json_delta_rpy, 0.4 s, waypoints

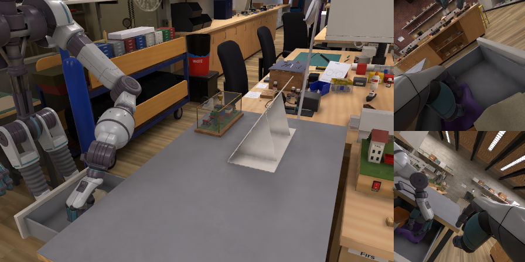R 376 -420 953, 52 1 -85, 85 1 52, 24, tips 21 36 153, 30 80 155, 6 80 154. L 526 -273 754, 1 0 -100, 3 100 0, 21, tips 21 -37 153, 30 -79 154, 6 -79 154. Base. Camera 1278 -839 1506, -41 80 -44, 90 44 -3

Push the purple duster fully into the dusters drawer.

{"right": {"thumb": {"thumb_x": 0.3, "thumb_y": -0.3, "thumb_z": -0.1}, "index": {"index_x": 0.0, "index_y": 0.0, "index_z": -0.3}, "middle": {"middle_x": 0.0, "middle_y": 0.2, "middle_z": 0.0}}, "left": {"position": {"x": -0.3, "y": -2.4, "z": -3.7}, "thumb": {"thumb_x": 0.2, "thumb_y": 0.4, "thumb_z": 0.1}, "index": {"index_x": 0.0, "index_y": -0.3, "index_z": 0.1}, "middle": {"middle_x": 0.0, "middle_y": 0.1, "middle_z": -0.3}}, "base": {"forward": 0.1, "left": 0.0, "turn_left": 0.0}}
